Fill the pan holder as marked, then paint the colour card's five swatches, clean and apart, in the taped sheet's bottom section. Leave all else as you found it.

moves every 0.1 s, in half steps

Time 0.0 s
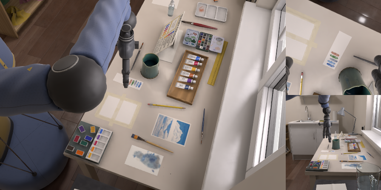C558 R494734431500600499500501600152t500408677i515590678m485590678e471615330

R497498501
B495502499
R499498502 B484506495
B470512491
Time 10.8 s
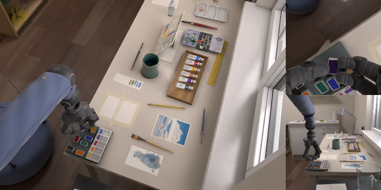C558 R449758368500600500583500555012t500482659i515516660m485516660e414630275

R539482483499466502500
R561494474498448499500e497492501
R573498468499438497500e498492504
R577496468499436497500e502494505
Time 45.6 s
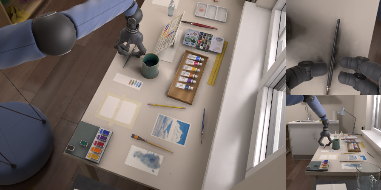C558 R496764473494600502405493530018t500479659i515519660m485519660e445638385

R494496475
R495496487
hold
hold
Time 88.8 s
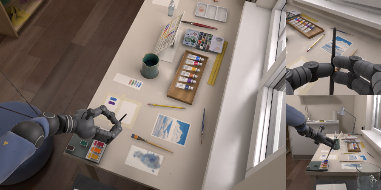C558 R487731362581553526531500405000t500488658i515508661m485509661e377647239

R501504606491486518500e602440579
R503512621491486520500e610442594
R508514623493486519500e610450605
R513522621494490517500e604466607
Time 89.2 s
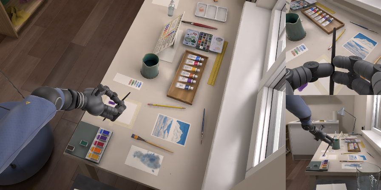C558 R489734387570565531540500409000t500488658i515508661m485509661e400635259

R518526617494492513500e599480609
R518528606496492509500t500519482m500490496e584494599
R518524588497494507500e565504582
R511522561e543510554
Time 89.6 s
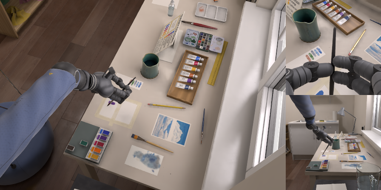C558 R493741408564570531545500410000t500488658i515508661m485509661e419632281

R505518531499498502500
R501510512
hold
hold
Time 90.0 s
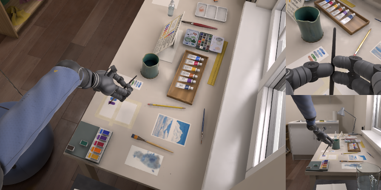C558 R494743410563571532545500411000t500488658i515508661m485509661e422633285

hold
R494500504
R492504503
R494506504
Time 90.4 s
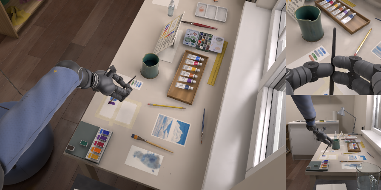C558 R493744410563571532545500411000t500488658i515508661m485509661e423633285

R496508503
R501510503
R502510501
R504506500
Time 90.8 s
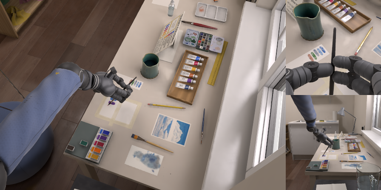C558 R494746410563571532545500411000t500488658i515508661m485509661e423635285

R507500499
R513498495
R519498493
R523498493
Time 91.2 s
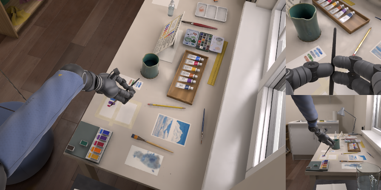C558 R497746409563571532545500411000t500488658i515509661m485509661e423636284

R521498492
R512498493
R498498495
R487498500
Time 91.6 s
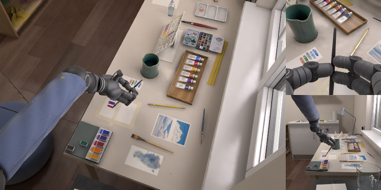C558 R499747407563571532545500411000t500488658i515509661m485509661e422637283

R477498507e497496496
R475498510
R477498511
R481498508
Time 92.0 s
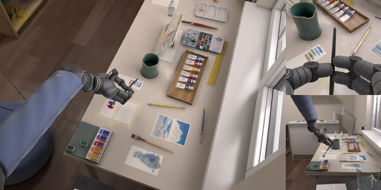C558 R495746409563571532545500411000t500488658i515509661m485509661e422635284

R486496507
R493482506
R502464510502500496500
R517448526503502493500
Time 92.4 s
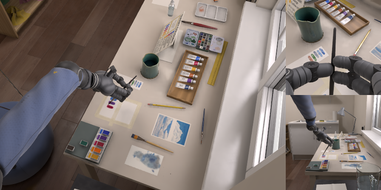C558 R494742410564570532545500411000t500488658i515508661m485509661e422633284

R532440544505504489500
R549430561507504486500e519480540
R555420570509504482500e522478548
R556414573509504480500e523482550
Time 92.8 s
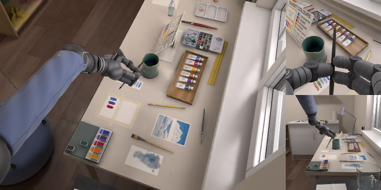C558 R505727423572561534542500409000t500488658i515508661m485509661e426628293

R556416573509504480500e523486550
R561426577508506477500
R565440582509506476500
R567460587511506476500
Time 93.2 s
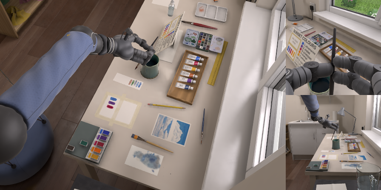C558 R520712439582547534539499408000t500488658i515508661m485509661e432626306

R563474583511506476500
R548486567509504480500
R532490544507502486500
R513494519
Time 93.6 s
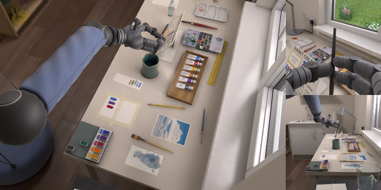C558 R530709451587535534536500407000t500488658i515508661m485509661e438631318

R501496507
hold
hold
hold
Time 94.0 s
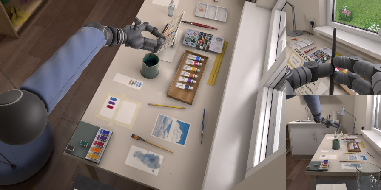C558 R530709452587534534537500407000t500488658i515508661m485509661e438631319

hold
R498524504e506512510
R498552504
R496574503
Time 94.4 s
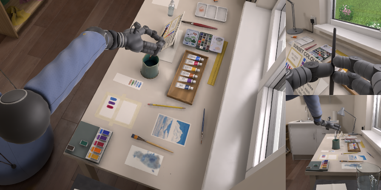C558 R530716452587535534537500407000t500488658i515508661m485509661e439633320

R496580500
R486574496
R481554498
R485528517
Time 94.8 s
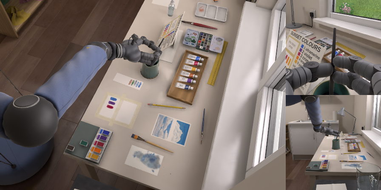C558 R527731452587534534537500407000t500488658i515508661m485509661e442641321

R497508534
R514498518
R526498483
R517496459
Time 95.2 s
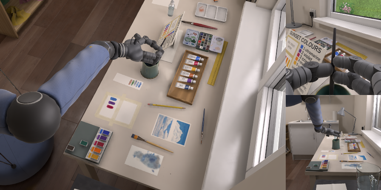C558 R531731452587534534536500407000t500488658i515508661m485509661e443642324

R502496459
R482496487
R470496521
R479498543
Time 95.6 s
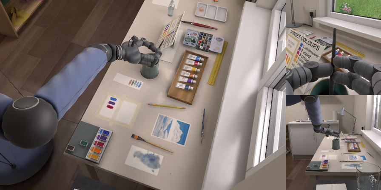C558 R527731451587534535537500407000t500488658i515508661m485509661e442641321

R497498545
R514498518
R524498482t500519483m500490498
R517498459
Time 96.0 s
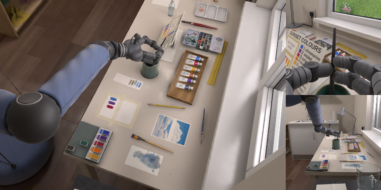C558 R531731452587534534536500407000t500488658i515508661m485509661e443642323

R502496459
R482496487
R470496521
R479498543
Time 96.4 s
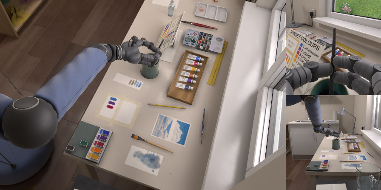C558 R527731451587534535537500407000t500488658i515508661m485509661e442642320

R497498545
R514498518
R526498483
R517498459
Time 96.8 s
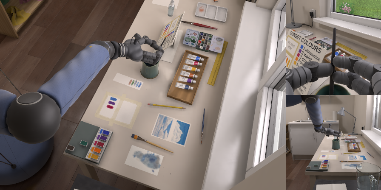C558 R531731452587534534536500407000t500488658i515508661m485509661e443642323

R502498459
R481496489
R470496521
R479498543
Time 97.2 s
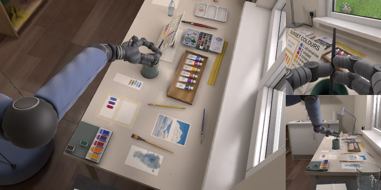C558 R527731451587534535537500407000t500488658i515508661m485509661e442642321

R497498545
R514498518
R525492485e497492496
R513462477
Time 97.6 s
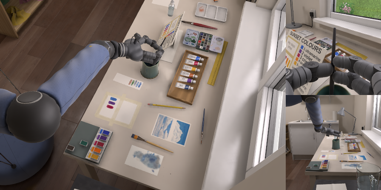C558 R531730453587534534536500407000t500488658i515508661m485509662e443642324

R494430488
R491408500
R498410504
R502432490
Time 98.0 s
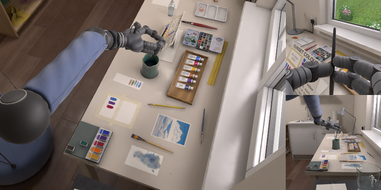C558 R530712452587534535537500407000t500488658i515508661m485509662e439633320

R501460470499504502500
R499482436498506504500
R498494406497508505500
R496500381497508507500
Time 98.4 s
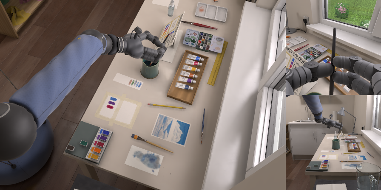C558 R530710435588537530532500405000t500488658i515508661m485509662e435630309

R495500376496508509500e457494409
R494500373496510509500e452490411
R489500373497510507500e448492413
R482502374498510508500e444498412
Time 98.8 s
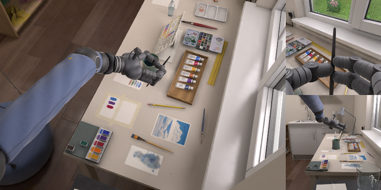C558 R528711407587543524526500403000t500488658i515508661m485509662e424628290

R473500374498512508500e442500413
R466500376498512508500e436500415
R462502378497512507500e433502417
R455508384497510507500e430510418
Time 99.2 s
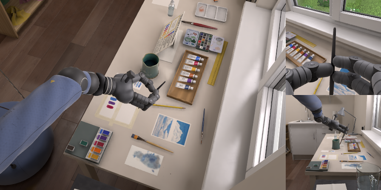C558 R521711380586548516518500402000t500488658i515508661m485509662e410627271

R446514395497508505500e427518417
R434526411498502504500e423532415
R422538430499496502500m500490496e418546412
R415546442499492502500e411558412
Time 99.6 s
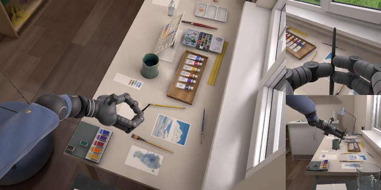C558 R506719362585550516518500402000t500488658i515508661m485509661e393633254

R413546446500490500500e403564414
R413546450500488500500e395568417
R417544452500488500500e394570425
R434534462500492500500e413554446
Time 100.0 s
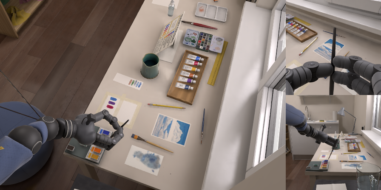C558 R488729351584550522526500403000t500488658i515508661m485509661e373646237

R454524476500494500500
R476512491
hold
R499498502
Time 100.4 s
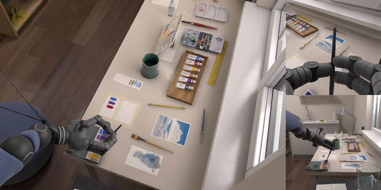C558 R483731349583550524528500404000t500488658i515508661m485509661e365651233

hold
hold
hold
R497502501
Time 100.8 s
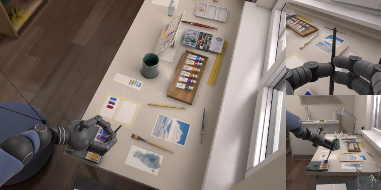C558 R483731349583550524528500404000t500488658i515508661m485509661e364651233

R496510500
R496512500
R499508502
R501506503
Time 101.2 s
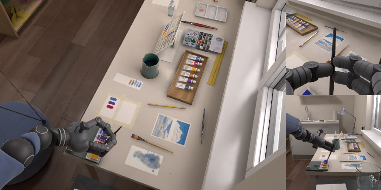C558 R483734349583550524528500404000t500488658i515508661m485509661e364652232

R501506503
R504504500
R507498499
R501496503
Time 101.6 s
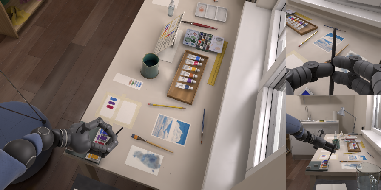C558 R485735349583550524528500404000t500488658i515508661m485509661e365653233

R489496508
R480496510
R480496506
R492498498
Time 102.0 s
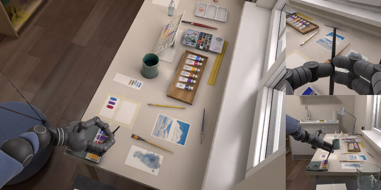C558 R481735349583550524528500404000t500488658i515508661m485509661e364653232

R508498493
R518498495
R517496501e507496503
R504496506e504496502
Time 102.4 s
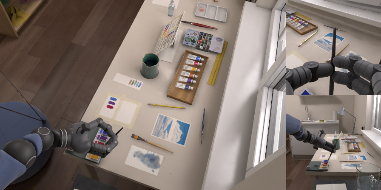C558 R485735349583550524528500404000t500488658i515508661m485509661e365653233

R489496510e498500499
R481498508
R480496504
R492498498
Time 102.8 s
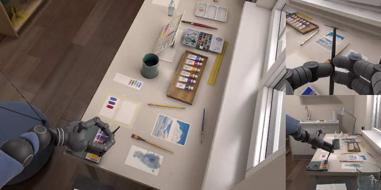C558 R481735349583550524528500404000t500488658i515508661m485509661e364653232

R507498494
R518498495
R518494500
R510480502
